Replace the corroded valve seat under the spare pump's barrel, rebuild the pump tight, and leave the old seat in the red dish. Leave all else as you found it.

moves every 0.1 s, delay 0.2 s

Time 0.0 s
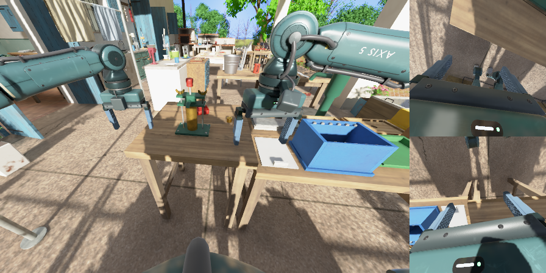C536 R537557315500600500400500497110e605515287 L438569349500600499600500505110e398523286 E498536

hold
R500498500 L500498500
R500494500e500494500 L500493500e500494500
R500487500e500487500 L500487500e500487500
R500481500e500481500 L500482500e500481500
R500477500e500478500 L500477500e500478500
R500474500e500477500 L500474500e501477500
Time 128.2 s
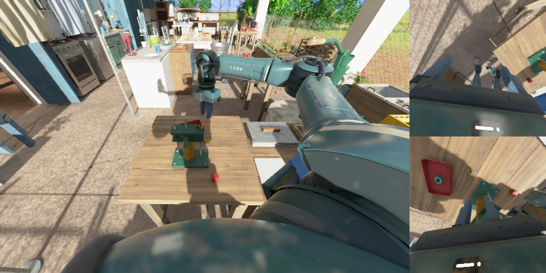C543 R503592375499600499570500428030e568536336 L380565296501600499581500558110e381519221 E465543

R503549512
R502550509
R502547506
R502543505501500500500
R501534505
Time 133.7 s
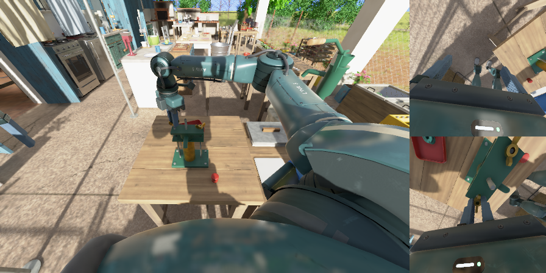C543 R471587355499600500569500427016e545533340 L380565296501600499581500558110e381519221 E465543

R500505500e499498500
R500506500
R500508500500500499500
R500501501500500500500
R500499501
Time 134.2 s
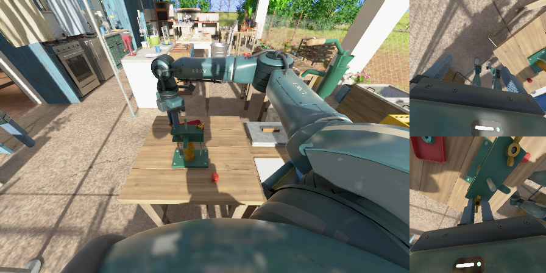C543 R471589355499600500569501427016e544532340 L380565296501600500581500558110e381520222 E465543

hold
hold
hold
R500500500
R500500500500500499500
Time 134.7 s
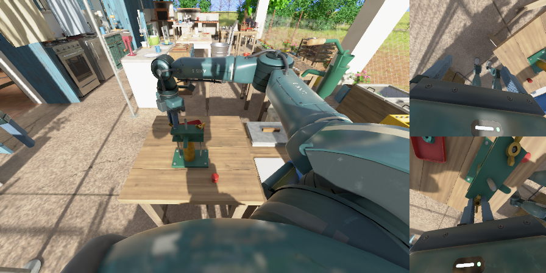C543 R471589355499600500569501427016e545532340 L380565296501600499581500558110e381520221 E465543

R501501499
R502502498
hold
R502502500
R502502501
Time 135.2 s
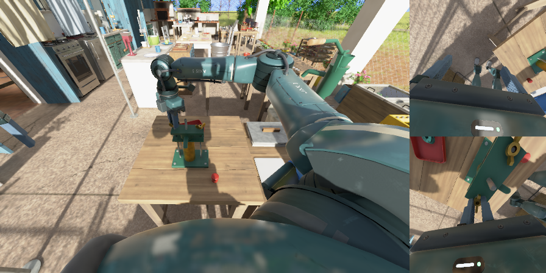C543 R471589355499600500569501427016e545532340 L380565296501600499581500558110e381519221 E465543

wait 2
R501502502
hold
R500502501
hold
R500502501
hold
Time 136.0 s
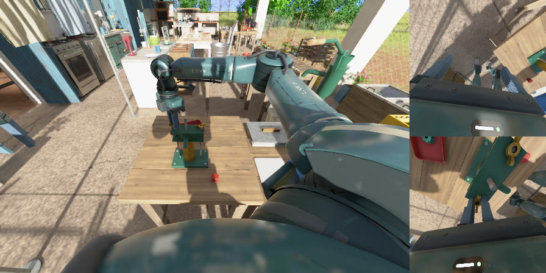C543 R471589355499600500569500427016e544532340 L380565296501600499581500558110e381520221 E465543

hold
R499502501
R499502500
R500500499
hold
R500500499
hold
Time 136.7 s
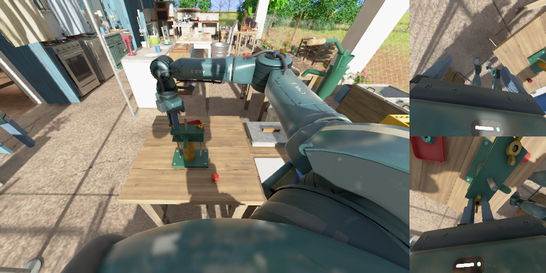C543 R471589355500600500569500427016e544532340 L380565296501600499581500558110e381519221 E465543

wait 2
R500501500
R500502500
R500503500
R500503500
R500502500
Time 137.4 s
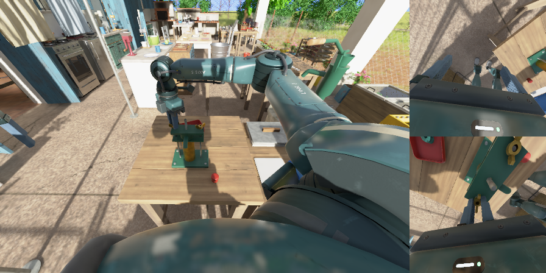C543 R471590355500600500569500427016e544533340 L380565296501600499581500558110e381519221 E465543

hold
hold
hold
R500500499500500500540
R500500499500500500540
R500500499500500500540
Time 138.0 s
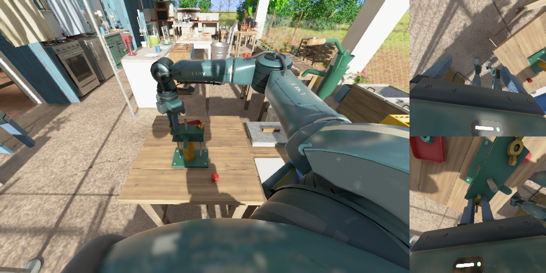C543 R471591355500600500569500427016e544533340 L380565296501600499581500558110e381519221 E465543

R500500500500501500540
R500500501500501500540
R500500500500500500540
R500500500500499500540
R500500500500500500536
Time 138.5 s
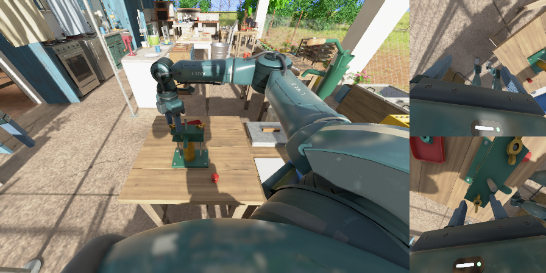C543 R471591355500600500568500427056e544533340 L380565296501600499581500558110e381519221 E465543

hold
hold
hold
hold
hold
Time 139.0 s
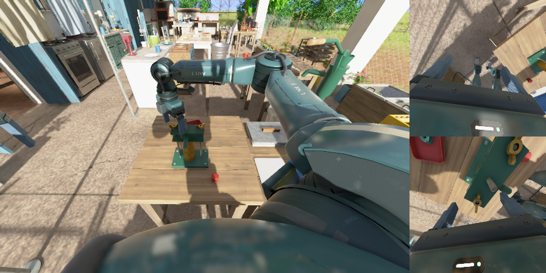C543 R471591354500600500568500427096e544533340 L380565296501600499581500558110e381519221 E465543

hold
R500499500
R500492500
R500484500500499500500
R501477500500494500500
R502473501500490500500
R505475502500487500500
R508478503500484500500
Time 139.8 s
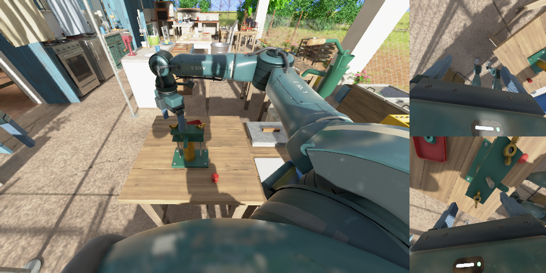C543 R471585354500600500571500430096e544531339 L380565296501600499581500558110e381519221 E465543

R511482504500483500500
R513486506500483500500
R515493507500483500500
R517500507500484500500
R516508506500484499500
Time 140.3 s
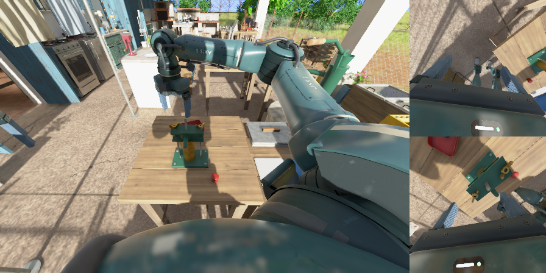C543 R475573356500600500588500453096e548527339 L380565296501600499581500558110e381519221 E465543

R514514506500484499500
R510519505500483500500
R507522503500484500500
R505526502500487500500
R502527501500491500500
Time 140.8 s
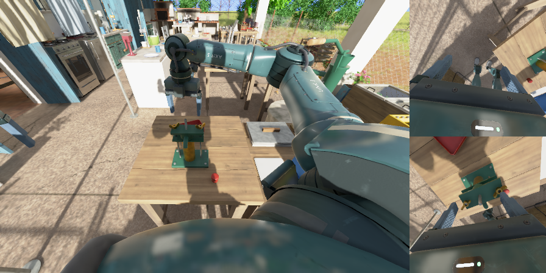C543 R483578360500600500599500483096e555530339 L380565296501600499581500558110e381520221 E465543

R501522500500495500500
R500515500
R500507500
R500502500
hold
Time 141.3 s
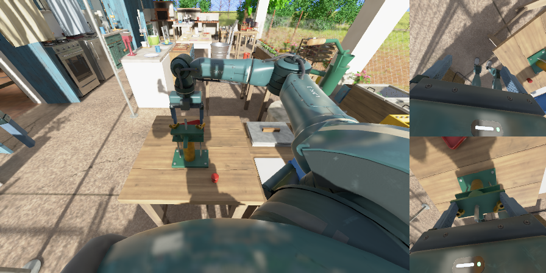C543 R485590360500600500600500498096e556535339 L380565296501600499581500558110e381519221 E465543

hold
R508500497e510496498
R514500491
R511500480
R504500471
R497500474
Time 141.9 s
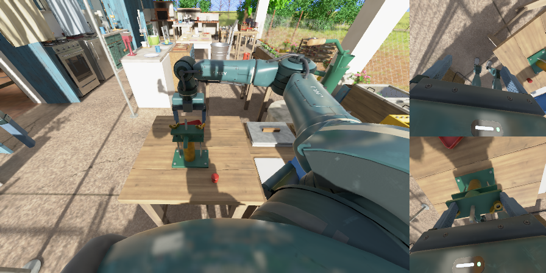C543 R488591358500600500600500498096e560535338 L380566296501600499581500558110e381520221 E465543

R491499484
R484500494
R479500499
R481500503
R485500508
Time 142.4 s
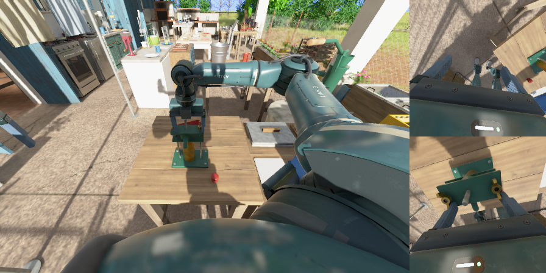C543 R485591349500600500600500498096e559535339 L380566296501600499581500558110e381520221 E465543

R492500520
R498500529
R503500527501500501500
R508500517
R515500507
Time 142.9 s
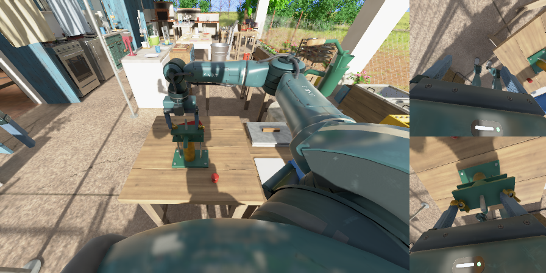C543 R480591356501600499600499498096e552535340 L380566296501600500581500558110e381520222 E465543

R520499501
R519499497
R514500492
R507500480
R502500471
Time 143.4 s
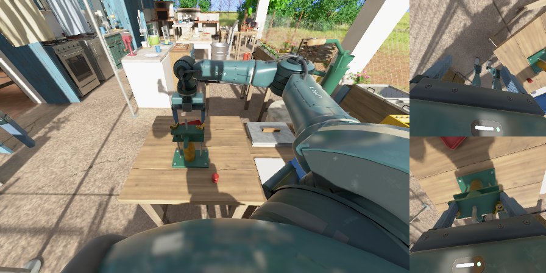C544 R487591359500600500600500498097e559535339 L380566296501600499581500558110e381520221 E465543

R497500474
R492500484
R484500494
R479500499e480495503
R481500503
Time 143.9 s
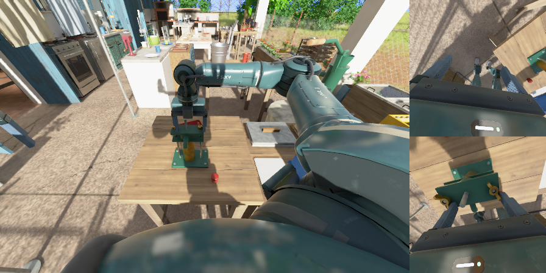C543 R487591350500600500600500498097e561535338 L380566296501600499581500558110e381520221 E465543

R485500508
R492500520
R498500529
R503500527
R508500518
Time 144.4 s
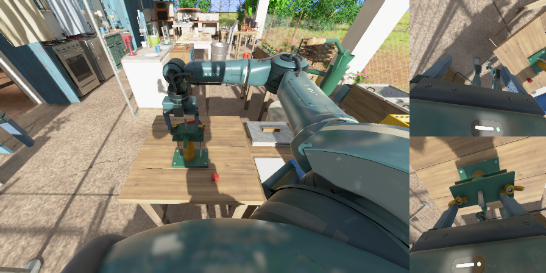C543 R480591353500600499600500498097e553534340 L380565296501600499581500558110e381519222 E465543

R515500507
R520499501
R519500497
R514500492
R507500480
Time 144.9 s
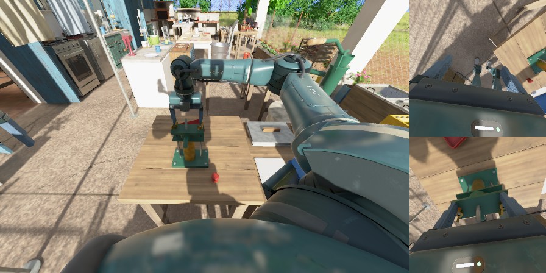C543 R485590360500600500600500498096e557534339 L380565296501600499581500558110e382519221 E465543

R502500471
R497500474
R492499484
R484500494
R479500498
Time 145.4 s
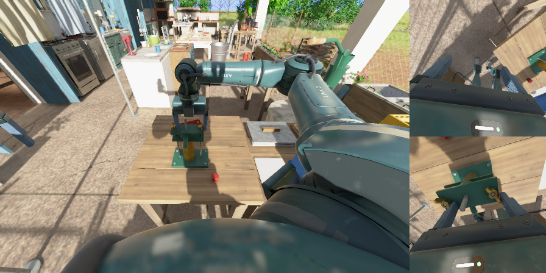C543 R488590351500600500600500498096e562534338 L380565296501600499581500558110e381519221 E465543

R481500503
R485500508
R492500520
R498500529
R503500527
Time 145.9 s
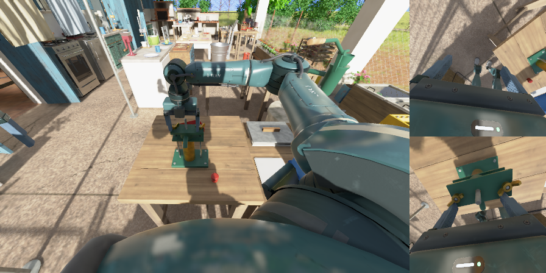C543 R481591351500600500600500498096e554534339 L380565296501600499581500558110e381519221 E465543

R508500518
R515500507
R520499502
R516500500
R508500500
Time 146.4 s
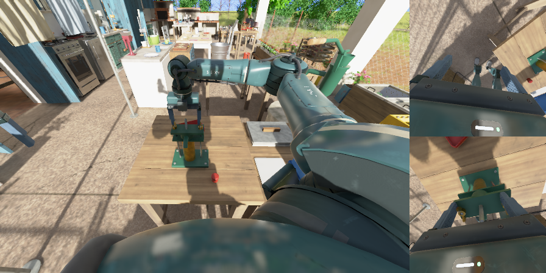C543 R483590360500600500600500498097e555535339 L380565296501600499581500558110e382519221 E465543

hold
R500500500
R501500500
R504500497
R506500491e509496498
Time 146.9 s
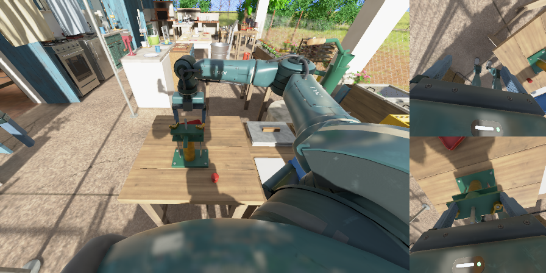C543 R487590360500600500600500498097e559535339 L380565296501600499581500558110e381519221 E465543

R505500479
R501500471
R496500474
R492499484
R485500494
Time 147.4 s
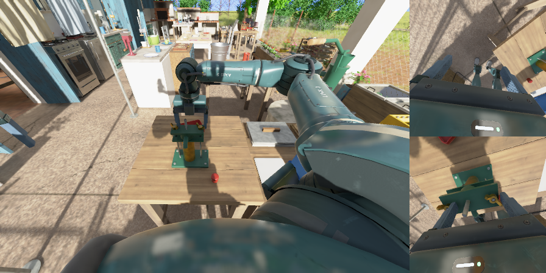C544 R489591353500600501600500498096e562535338 L380565296501600499581500558110e381519221 E465543

R479500498
R481500503
R485500508
R492500520
R498500530
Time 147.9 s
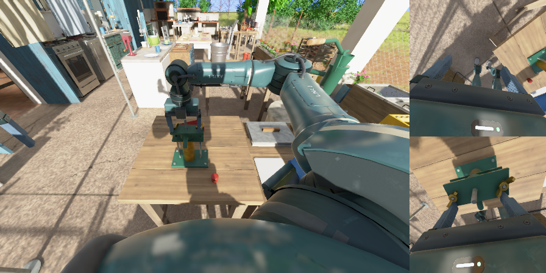C543 R482591349500600500600500498096e555534339 L380565296501600499581500558110e381520221 E465543

R503500527
R508500517
R514500507
R519499503
R519500501
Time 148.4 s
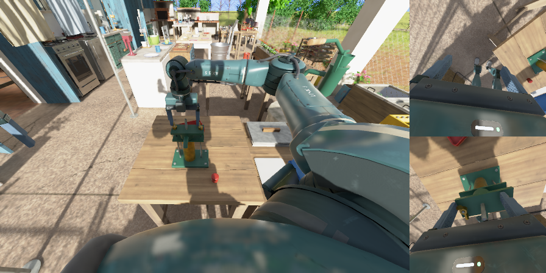C544 R481591359500600499600500498097e554535339 L380565296501600499581500558110e381519221 E465543

R515500501
R508500500
hold
hold
hold
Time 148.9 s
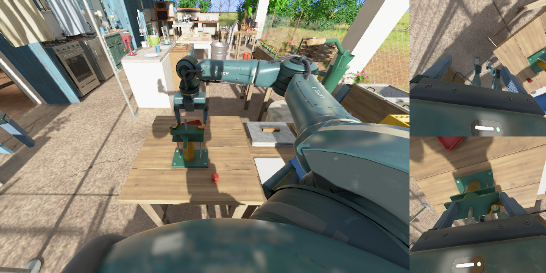C543 R488591360500600500600500498096e560535338 L380565296501600499581500558110e381520221 E465543

hold
R500500498
R500500495
R500500493
R499500493
R499500491
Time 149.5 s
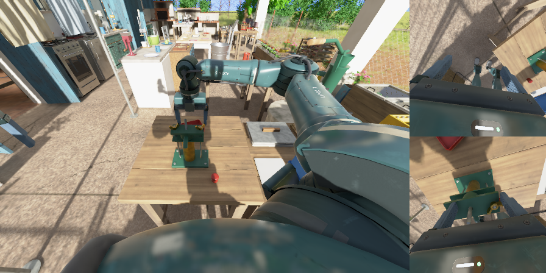C544 R489591359500600500600500498096e560535338 L380565296501600499581500558110e381519221 E465543

R499500489
R498500488
R498500486
R498500485
R497500483
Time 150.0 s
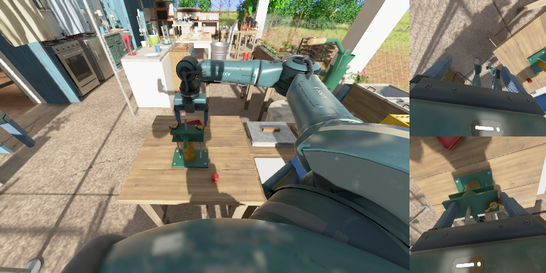C544 R489591358500600502600500497096e561535337 L380565296501600499581500558110e381519221 E465543

R497500481
R497500480
R500498498500500500500
hold
R499498497
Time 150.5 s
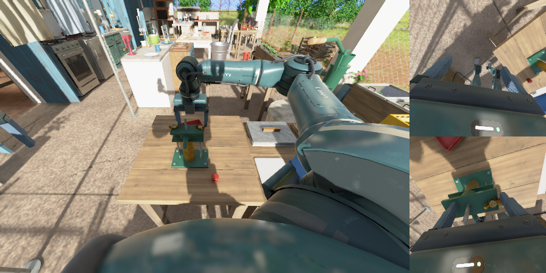C544 R489591356500600504600500497096e562535337 L380566295501600499581500558110e381519220 E465543

hold
hold
hold
R499497499497497501500
R499495501495496502500
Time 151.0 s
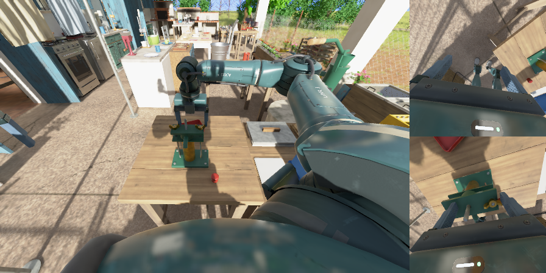C544 R489591358501600504600500496096e562535338 L380565296501600499581500558110e381519221 E465543

R499488500496497502500
R500482499
R500475495
R501473489
R503480477
